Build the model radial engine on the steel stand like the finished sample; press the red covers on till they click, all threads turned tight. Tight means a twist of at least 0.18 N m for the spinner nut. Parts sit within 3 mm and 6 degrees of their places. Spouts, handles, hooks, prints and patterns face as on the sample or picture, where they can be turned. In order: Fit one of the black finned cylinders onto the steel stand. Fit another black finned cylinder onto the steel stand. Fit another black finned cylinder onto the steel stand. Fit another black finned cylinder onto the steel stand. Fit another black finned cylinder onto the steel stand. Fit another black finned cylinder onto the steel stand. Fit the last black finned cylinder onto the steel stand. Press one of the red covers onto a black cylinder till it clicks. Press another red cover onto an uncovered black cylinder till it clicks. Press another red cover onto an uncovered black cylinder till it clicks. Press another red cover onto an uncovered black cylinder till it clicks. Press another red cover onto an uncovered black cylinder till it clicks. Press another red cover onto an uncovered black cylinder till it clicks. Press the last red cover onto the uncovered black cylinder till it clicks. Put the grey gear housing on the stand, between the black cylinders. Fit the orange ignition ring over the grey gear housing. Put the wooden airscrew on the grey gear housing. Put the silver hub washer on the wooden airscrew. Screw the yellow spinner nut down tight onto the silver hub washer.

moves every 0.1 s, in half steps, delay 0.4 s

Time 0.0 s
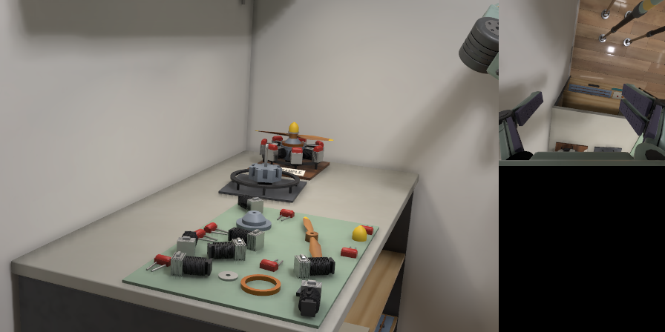C513 R682538649500600500479500402120e626507585

hold
B503501499
B512504495
B524509490
B535514485
B545517482
B553519478
B559521475
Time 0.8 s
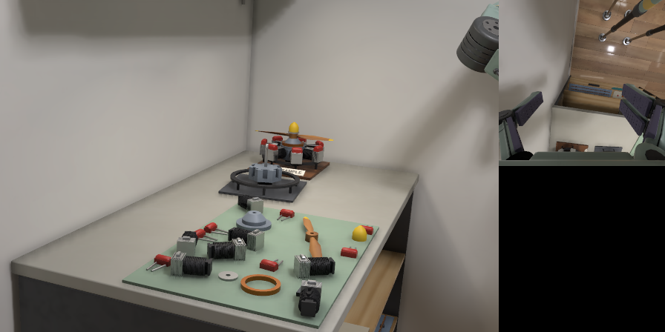C513 R680537649499600500478500402120e625507585

B560521475
B560522475
B557521476
B553519478
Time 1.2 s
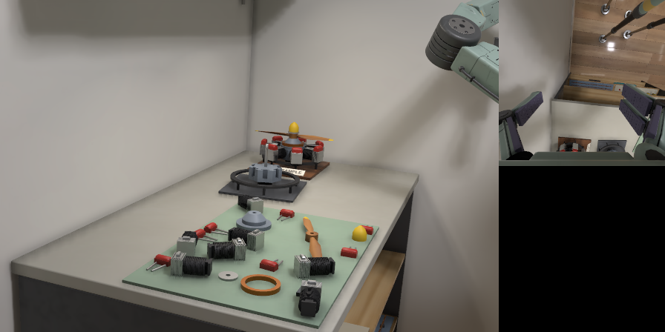C513 R665537650500600500473500404120e608507589

B546516481
B536513485
B526510489
B515506494
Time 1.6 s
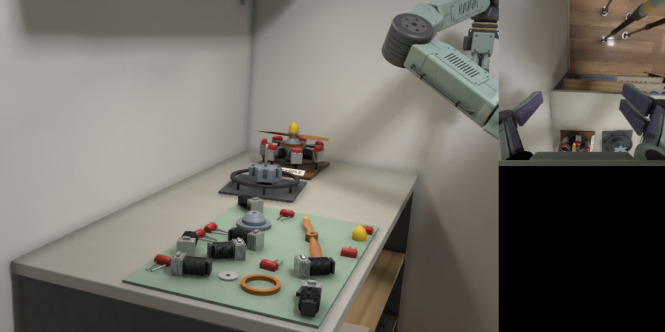C513 R647538652500600500466500406120e586507596

hold
hold
hold
hold
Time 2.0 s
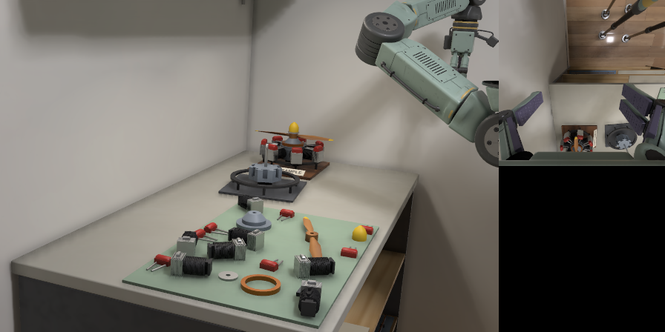C513 R637538654500600500462500408120e572507601

hold
hold
hold
R491502491500498500460
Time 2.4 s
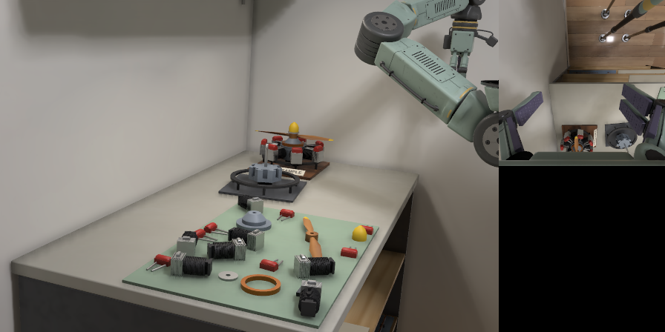C513 R637538654500600500462500408120e571507601

R481504481500498500460
R461510462500496500460
R443516445500494500460
R428522431500492500460
R421526423498490499460
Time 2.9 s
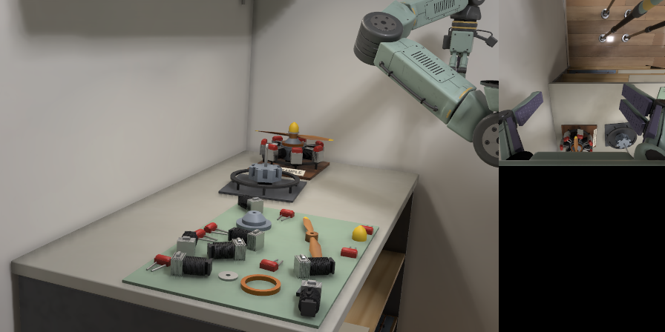C513 R636538654500600500462500407120e570507601

R416528418498488499460
R414528415498488499463e444524383
R410530413499490502500e455516366
R414530415499490502500e469512360
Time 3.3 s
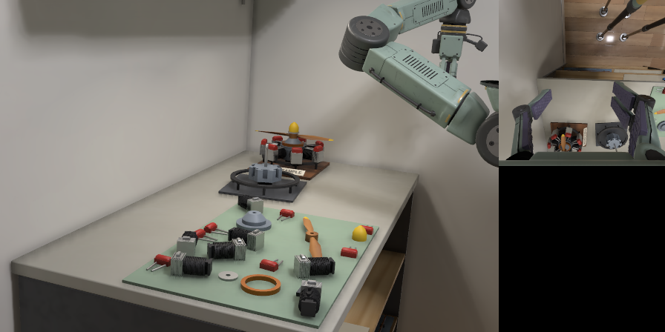C513 R625541643500600501466501406094e559511589

R412530414497490501500e480514352
R412530414497490501500e496508343
R414530415498490499500e519500343
R414530415498488499500e529508348
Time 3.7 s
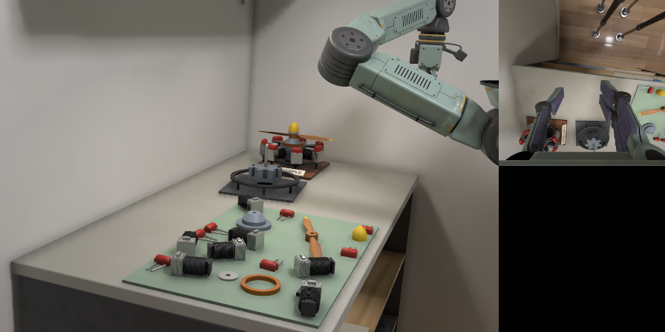C513 R607547625500600501474501403057e546517564

R414528415499488502500e540512358
R413530416499490502500e552510369
R413530416499490502500e565504378
R413530416499488502500e571502390
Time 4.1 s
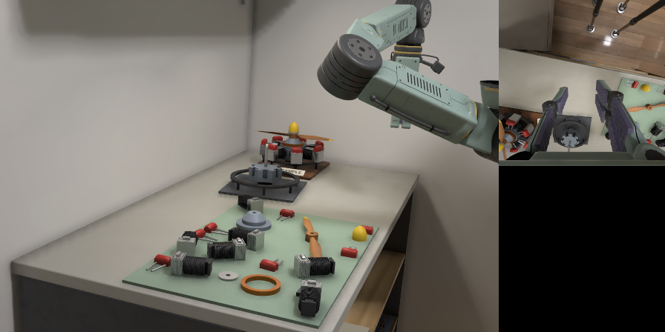C513 R588554606500600501482501402047e546519530

R413528416499488502500e569506407
R412528414499490502500e568506421
R412530414499490502500e556520436
R411530415499488502500e552512448
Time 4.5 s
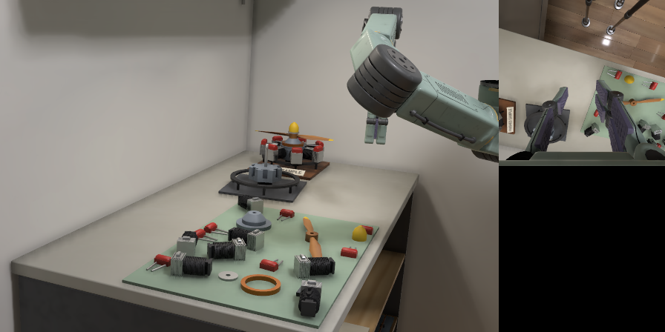C513 R569561588500600501490501401047e557522501

R411530415499488502500e551500459
R413528416497490501500e537508467
R411530415499490502500e524524476
R413532416499490502500
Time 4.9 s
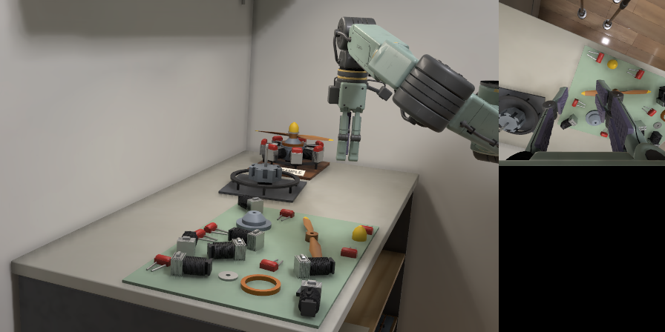C513 R551567569500600501498501400047e571525483

R413530416499490502500
R409530414499488502500
R410532417499488502500
R414532419497490501500
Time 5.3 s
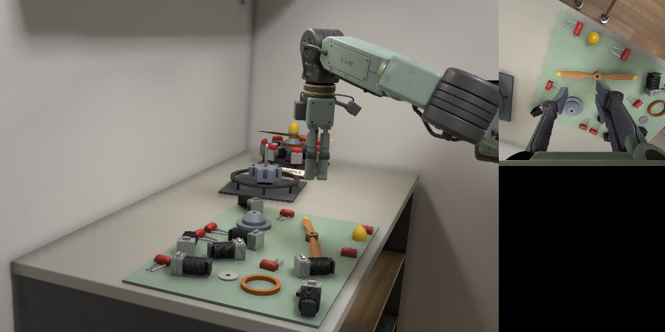C513 R532573551500600501506501400047e579528475

R418532424497490501500
R427530433499490502500
R442528447498492504500
R459524465498496504500
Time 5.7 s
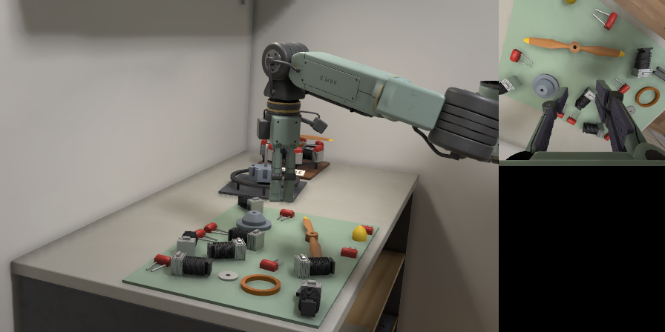C513 R514580532501600501514501401047e580534473

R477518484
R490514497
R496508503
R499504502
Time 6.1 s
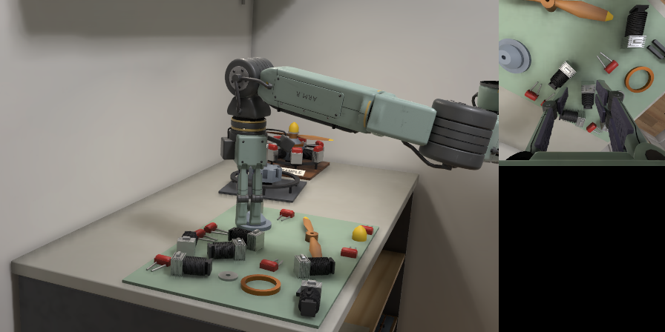C513 R499586517501600501521501402047e577538474

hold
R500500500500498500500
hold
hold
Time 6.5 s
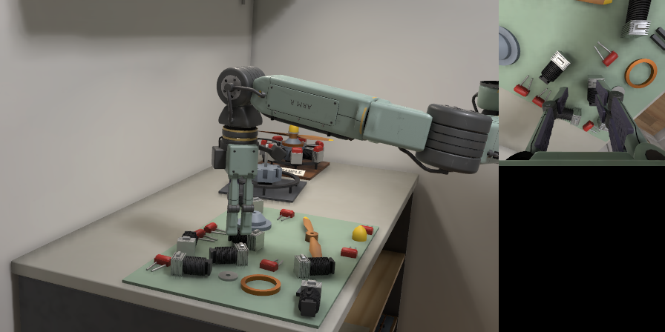C513 R496589515500600500521500402047e576539475

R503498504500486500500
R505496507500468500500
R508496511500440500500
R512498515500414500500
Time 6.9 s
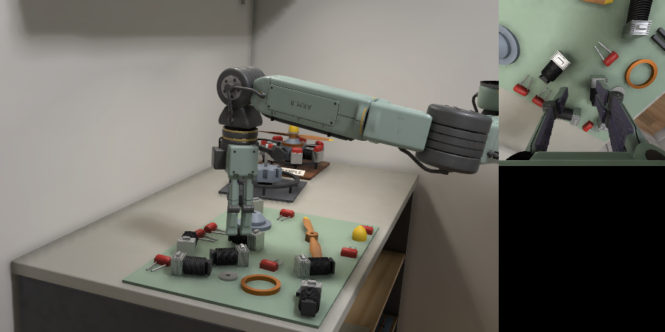C513 R496590515500600500522500402048e576539475

R515500519500398500500
R515500519501394498500
R515500519501394498500
R515500519500394500500
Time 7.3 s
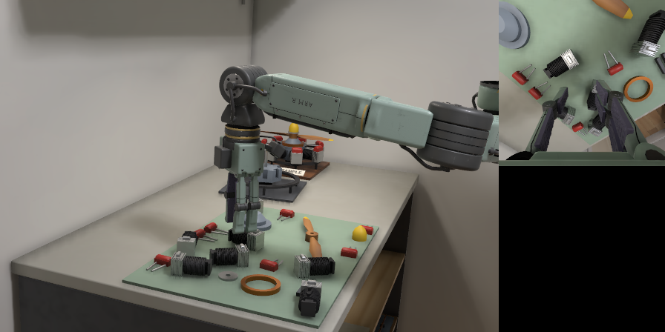C513 R497589517499600500552500415047e576538475

R515500519500394500500
R516500517500394500500
R515500519502396501500
R515500519502400501500
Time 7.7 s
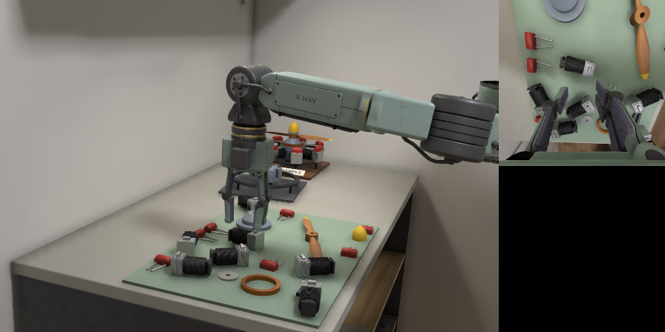C513 R500589521500600500597500476047e577535475

R512500515501414498500
R510500512501432498500
R507502508500454500500
R504502505500474500500
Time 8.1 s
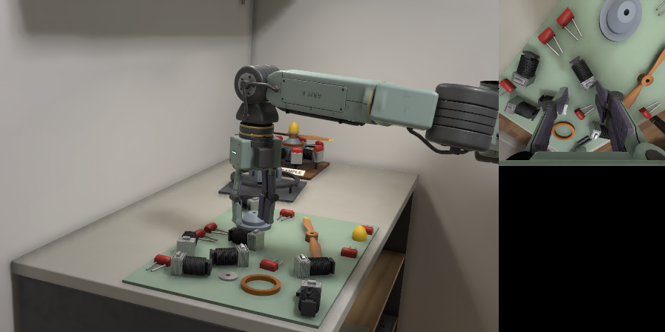C513 R504589525499600500586501551047e579532474

R502504501500488500500
hold
hold
hold
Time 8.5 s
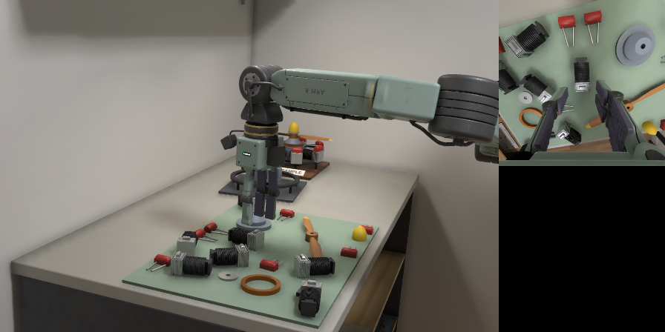C513 R506589527500600500556500583047e579528475

R497498492500492500500
R494496481500480500500
R488496462500460500500
R482498443500440500500
R480500433500430500500
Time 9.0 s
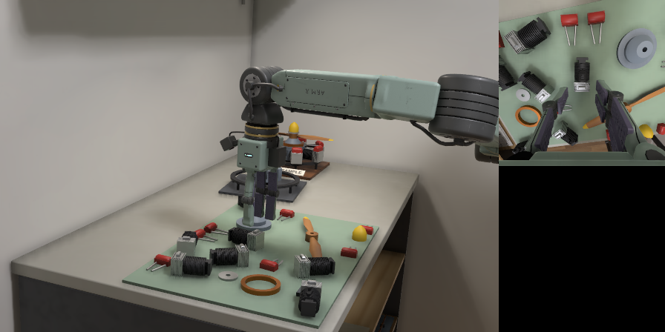C513 R506590527500600500553500585047e579528475

R480500433500430500500
R485500447500442500500
R488500462500460500500
R491502477500476500500
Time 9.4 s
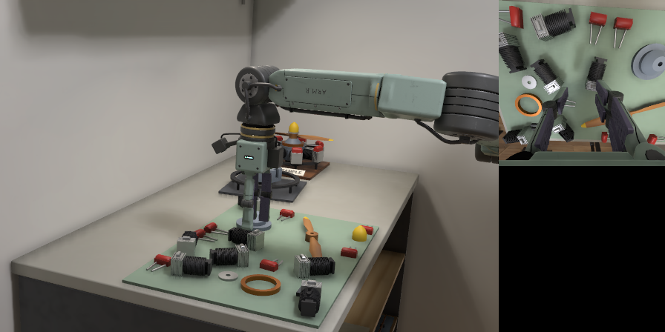C513 R503589520500600500527500596047e581527474

R497504489500488500500
R499504497
hold
hold
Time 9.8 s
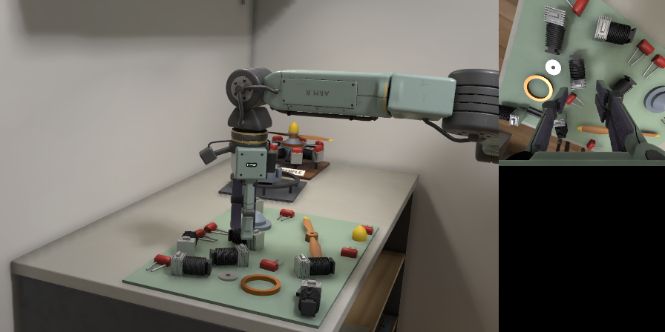C513 R500589508500600500484500599047e583526473

R500512500
R500524500
R500536500
R502542501
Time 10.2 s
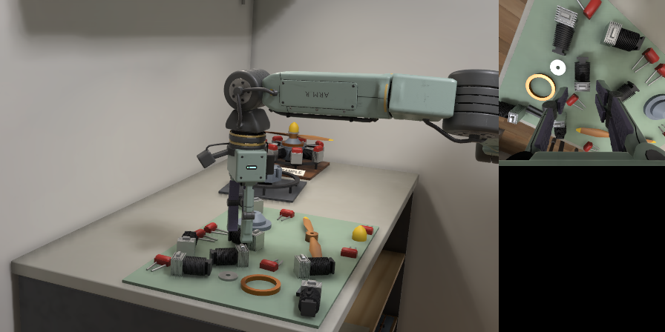C513 R499590507500600500479500598047e583526473

R502538501
R500526500499500502500
R500512500
R500504500
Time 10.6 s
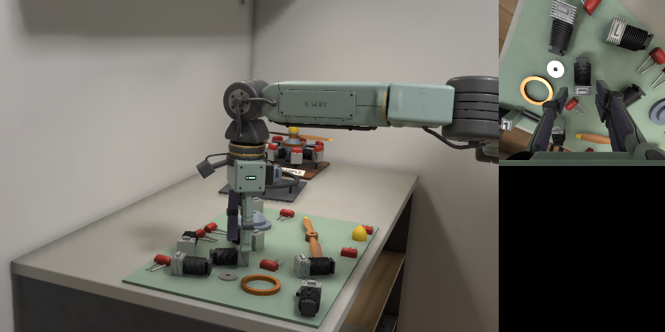C513 R499596507500600500479500598047e583528473

hold
hold
R500500500500500500472
hold
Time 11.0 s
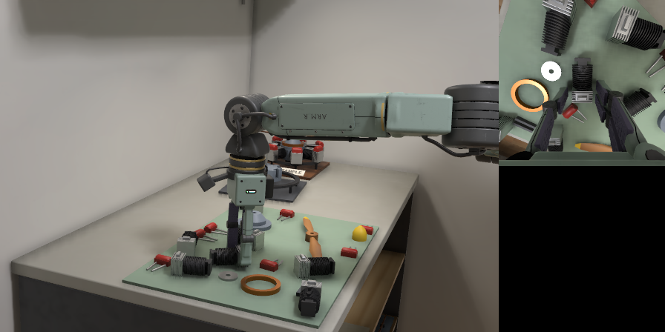C513 R499600507500600500479500598048e583531472

hold
hold
hold
hold
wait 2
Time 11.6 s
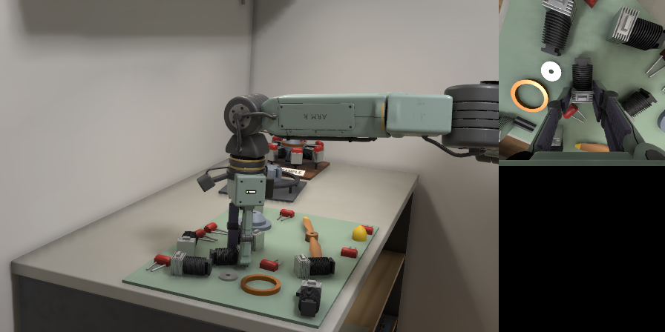C513 R499600507500600500479500598032e583531472

R500492500
R500476500
R502460510
R508448529
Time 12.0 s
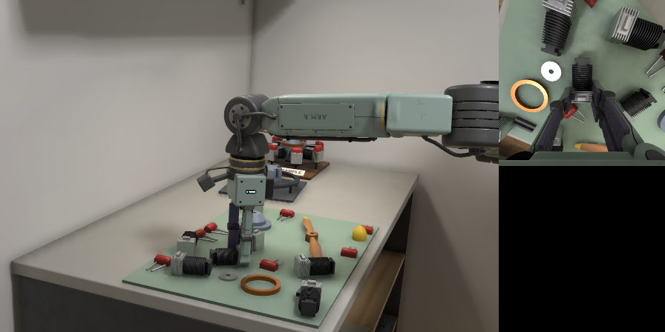C513 R499600507500600500479500598031e583531472

R515448557
R522460588
R526472610
R529480619501502498500
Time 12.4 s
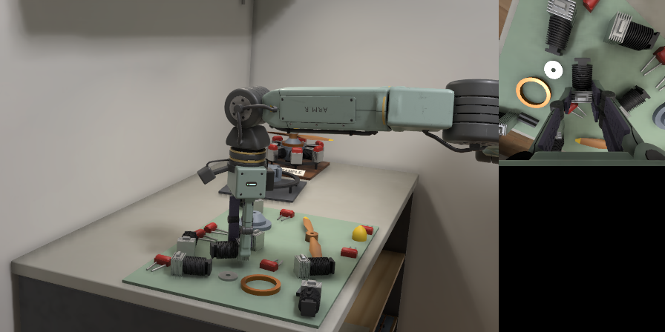C513 R500596507499600500479500598031e583529472

R531486622
R534488626501502498500e452512531
R533488628e445522537
R532490625
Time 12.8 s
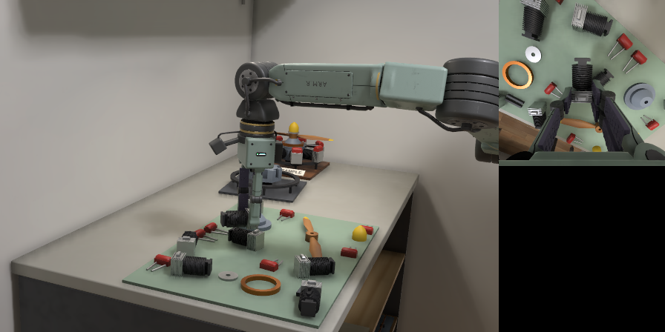C513 R504587525499600500479500598031e580522476

R532490625
R531488627502502501500
R533488628e442508573
R533490628e439522579
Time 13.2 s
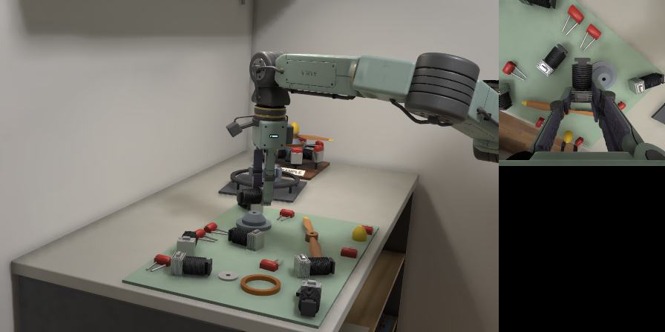C513 R511584552500600500480500598031e571522484

R531490627e445508589
R530488624500502500500e455492596
R532488625
R529490617
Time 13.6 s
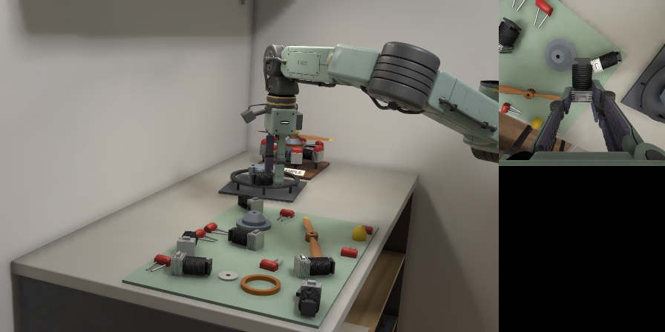C513 R518582579500600500481500598031e559520499

R529492610
R527492604
R525496599502502501500
R522500588
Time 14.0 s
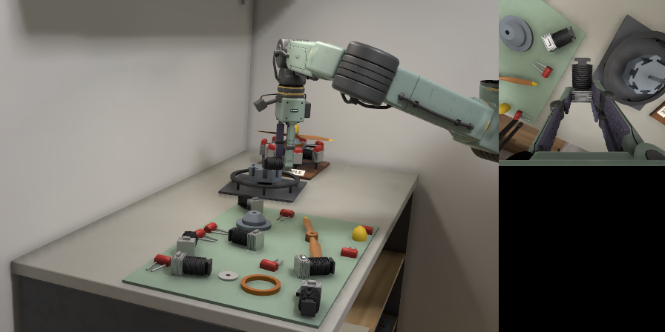C513 R524579606500600499482501598031e548520520

R519506575
R515512557
R508516536
R503520515
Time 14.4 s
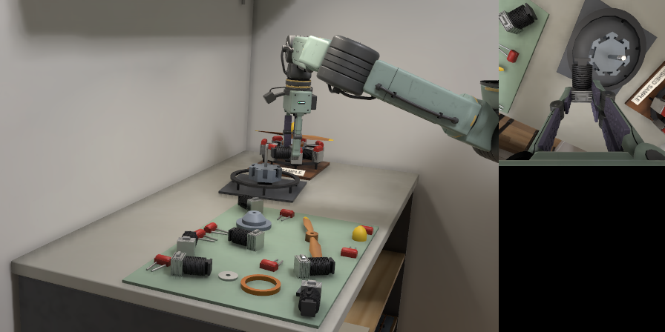C513 R530578629500600499482501598031e544519540

R500520504
R500518500
R500514500
R500510500
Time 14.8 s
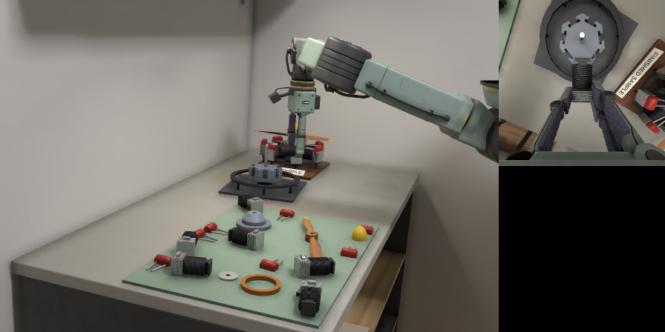C513 R534580642500600500483500599031e544520553

R500506500
hold
hold
hold
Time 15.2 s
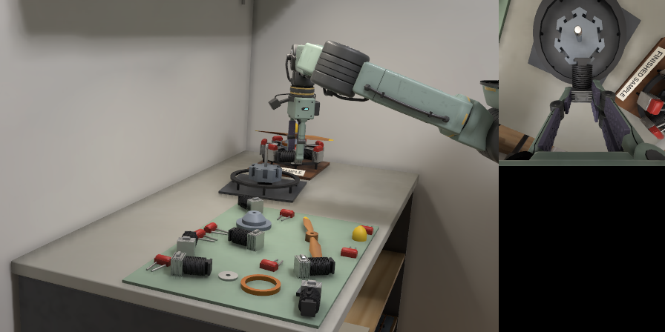C513 R533584643500600500483500598031e543522553

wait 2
R503502499
R504506497
R505508496
R503508495
R502508496
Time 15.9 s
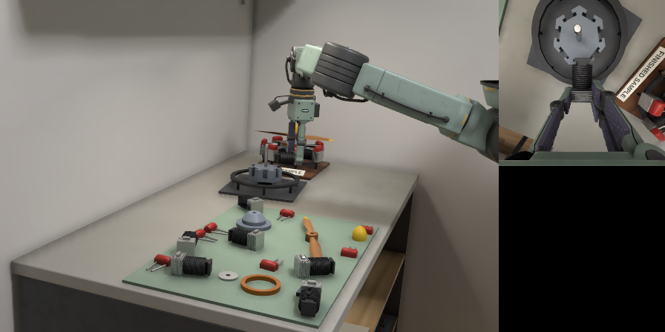C513 R533585643500600500483500599031e543522553

R501510498499498502500
R503512499
R502512501
R500516500
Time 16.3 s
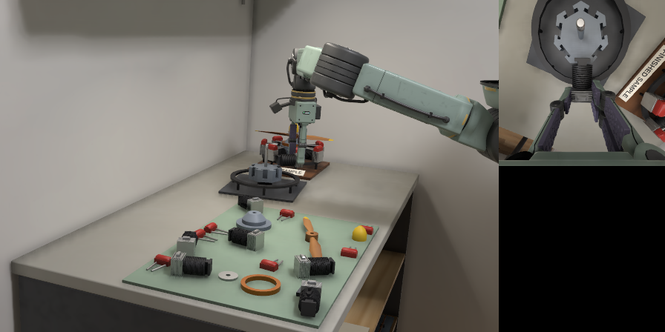C513 R534586642499600500483500599031e543523552

R500520500
R500522500
R500518500
R500512500
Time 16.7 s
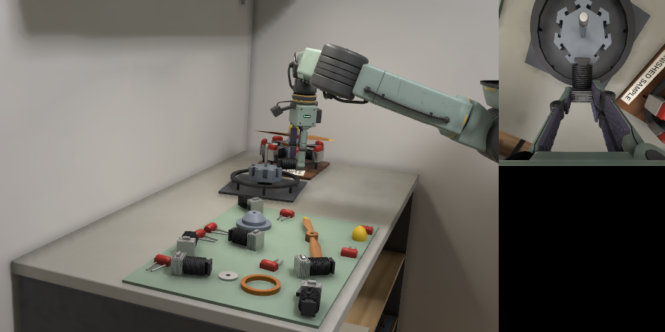C513 R535589642498600500482500598031e543523552

hold
hold
R500502500500500500517
hold
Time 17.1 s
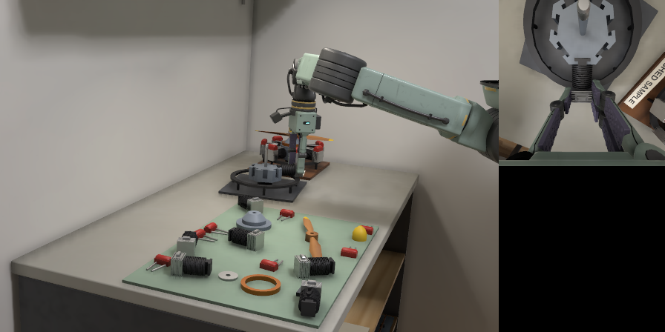C513 R535593642499600500482500598031e542525552

hold
hold
hold
hold
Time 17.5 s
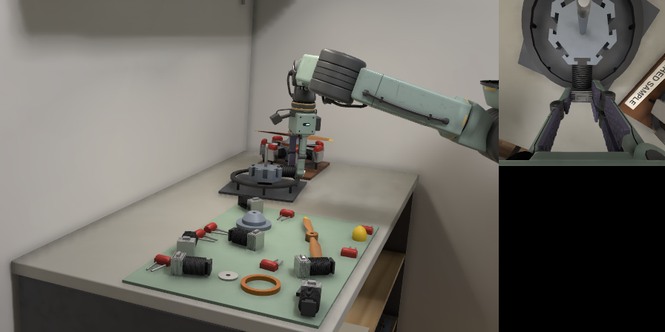C513 R535594642499600500482500598032e542525552

R500496500
R500484500
R499468497
R499450484
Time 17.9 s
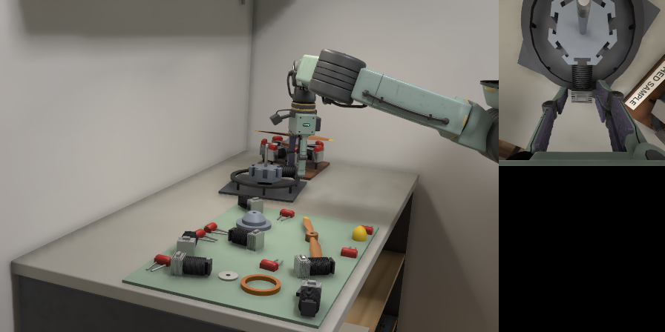C513 R535594642499600500482500598048e542526552

R497440467
R495452432e506482436
R492474403
R489490382499500497500
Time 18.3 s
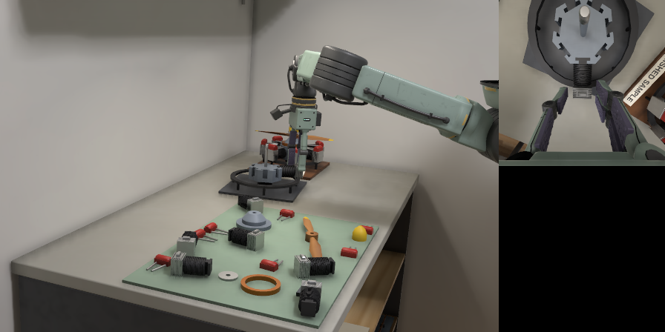C513 R535589641499600500482500598048e542524552

R490498376
R490504371
R490506371
R489508366
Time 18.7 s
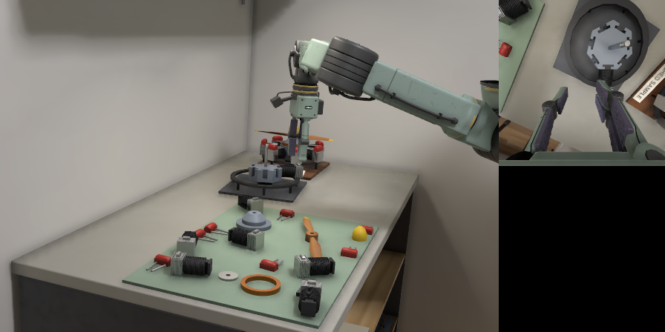C513 R533580625498600500482500598048e544519538

R490508368
R489510370e561520396
R489508370e567524402
R490508368
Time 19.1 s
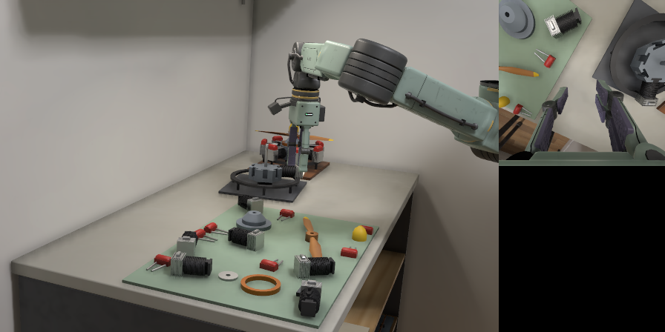C513 R531581597499600500482500598048e551519513

R490508373
R490508368498498499500
R490508368
R490508368
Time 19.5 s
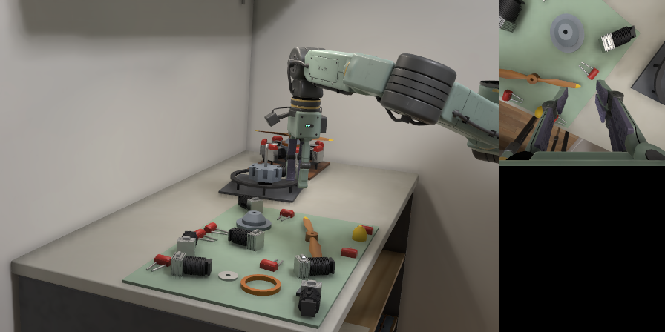C513 R529583569499600500482500598048e565523489

R490508373500500500500
R489508370
R490510373
R491510383e553522476
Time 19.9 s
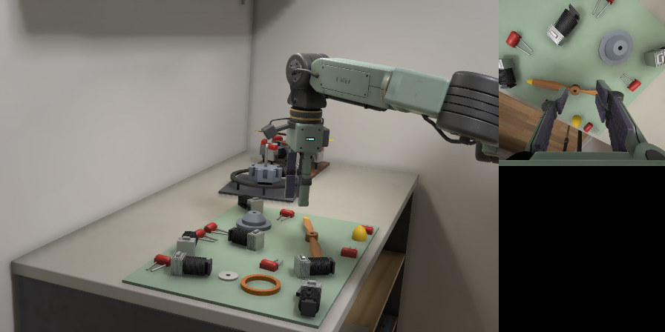C513 R527584541500600500481500598048e583527473

R491512396
R494512425
R495512453
R496514478
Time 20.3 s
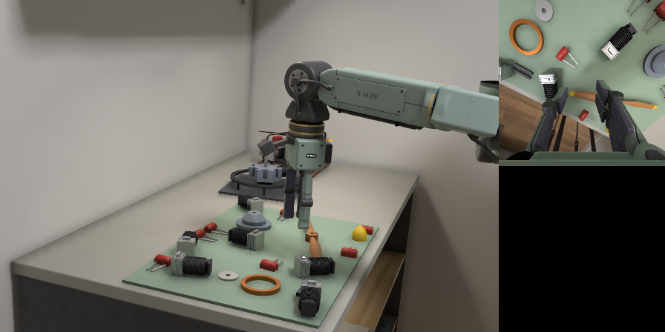C513 R525586513500600501481499598048e599532464

R498514495
R500508500
R500504500
hold
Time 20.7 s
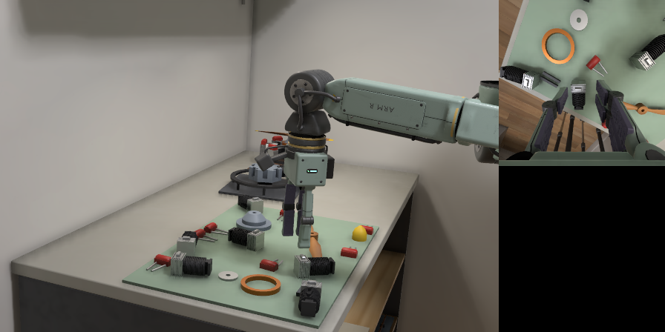C513 R524589499500600500481500598048e606536461

hold
hold
R507508499
R513516498
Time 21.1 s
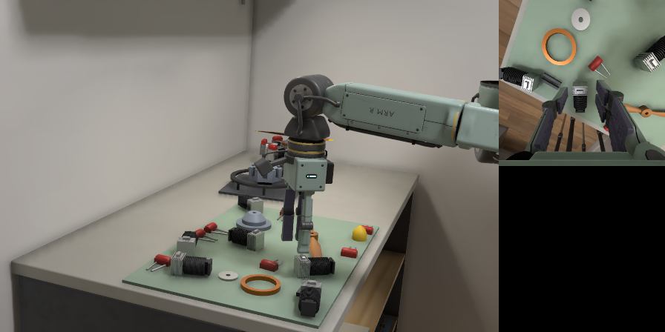C513 R524590498499600500481500598048e606536461

R511530497
R506538497
R503538499500498500500
R502532501
R500518500
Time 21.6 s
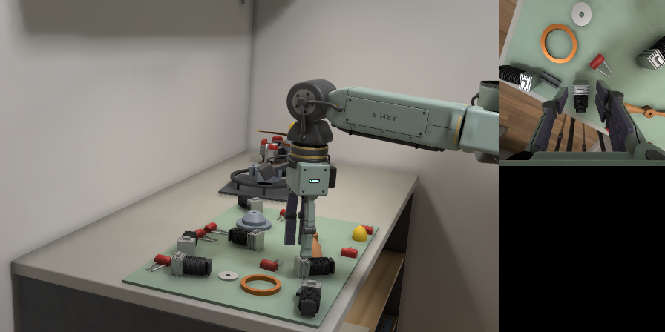C513 R525593498499600500481500598048e607537461

R500508500
hold
hold
hold
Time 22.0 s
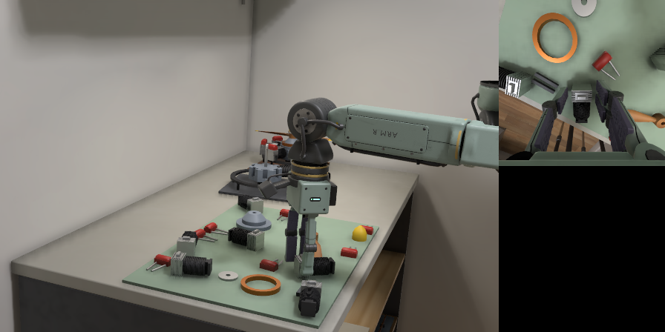C513 R526600498500600500480500598048e608541460

R500500500500500500471
hold
hold
hold
hold
